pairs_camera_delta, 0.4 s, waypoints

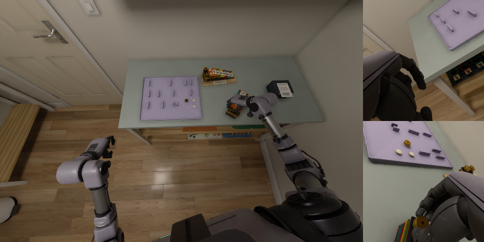R 326 -80 789, 1 37 93, -71 -65 27, 16, tips 15 30 124, 22 61 125, 5 63 125, -11 40 59, -27 38 55. L -359 142 629, 0 36 93, 15 92 -36, 15, tips 15 -25 109, 23 -67 109, 5 -43 74, -11 -40 66, -27 -38 59. Base. Head -17 69. Camera 784, 0 -36 -93

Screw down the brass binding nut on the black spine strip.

R: position x=-1 y=-1 z=+0 rotation rx=+0.7 ry=+19.3 rz=+49.3 grip=-15 thumb thumb_x=+1 thumb_y=+10 thumb_z=-3 index index_x=+0 index_y=-5 index_z=-2 middle middle_x=+0 middle_y=-6 middle_z=-2 ring ring_x=+0 ring_y=+1 ring_z=-3 little little_x=+0 little_y=+2 little_z=-3 | L: position x=+0 y=+0 z=+0 rotation rx=+0.0 ry=-0.1 rz=+0.0 grip=+1 thumb thumb_x=+0 thumb_y=+0 thumb_z=+0 index index_x=+1 index_y=+0 index_z=+0 middle middle_x=+0 middle_y=+0 middle_z=+0 ring ring_x=+0 ring_y=+0 ring_z=+0 little little_x=+0 little_y=+0 little_z=+0 | base forward=+0 left=+0 turn_left=+0.0 | head pan=+0.1 tilt=+0.0
